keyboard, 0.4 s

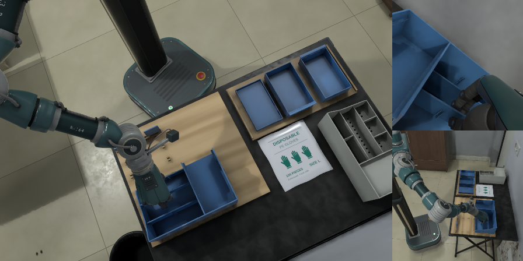R -181 934 100, 1 100 -9, 37 -9 -92, 0, tips 14 39 124, 23 52 125, 5 53 125, -10 43 56, -22 42 51. Base. Camera 1004, -10 95 29, 99 10 0

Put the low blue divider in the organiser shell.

> f16 w1 l1
